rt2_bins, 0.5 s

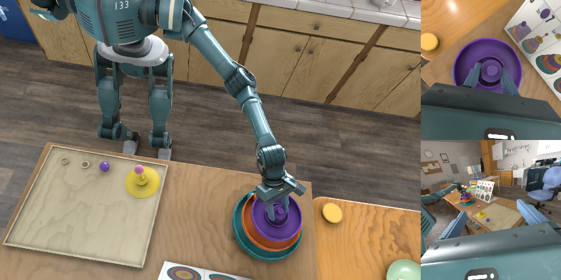R 269 -307 1204, 69 72 -7, 72 -69 9, 110. L 602 639 951, 45 34 -82, 60 -80 0, 43. Base. Camera 881 376 1790, -51 2 -86, -13 99 10

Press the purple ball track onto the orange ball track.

0 128 128 128 128 128 128 0 128 128 119 126 128 128 179 128 128 128
